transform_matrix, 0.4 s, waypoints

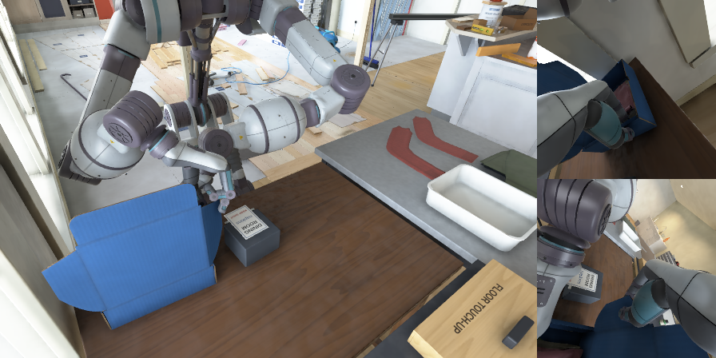R 613 -296 233, 32 -5 -95, 36 93 7, 3, tips 21 41 154, 24 75 155, 8 54 93. L 483 -316 64, 24 1 -97, -4 100 0, 0, tips 21 -42 153, 25 -67 155, 9 -56 79. Base. Camera 1116 -518 736, -63 47 -61, 58 82 3
right matrix: -0.876 0.360 0.321 0.613 0.363 0.930 -0.054 -0.296 -0.318 0.069 -0.946 0.233; gripper: 0.003; thumb: 0.021 0.041 0.154; index: 0.024 0.075 0.155; middle: 0.008 0.054 0.093
left matrix: -0.971 -0.039 0.236 0.483 -0.038 0.999 0.007 -0.316 -0.236 -0.002 -0.972 0.064; gripper: 0.000; thumb: 0.021 -0.042 0.153; index: 0.025 -0.067 0.155; middle: 0.009 -0.056 0.079
base: 0.000 0.000 0.000

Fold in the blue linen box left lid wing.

right matrix: -0.897 0.261 0.357 0.609 0.271 0.962 -0.023 -0.299 -0.350 0.076 -0.934 0.232; gripper: 0.002; thumb: 0.021 0.042 0.153; index: 0.024 0.074 0.155
left matrix: -0.971 -0.040 0.234 0.484 -0.038 0.999 0.011 -0.315 -0.234 0.002 -0.972 0.059; thumb: 0.025 -0.051 0.151; index: 0.027 -0.056 0.152; middle: 0.009 -0.056 0.078
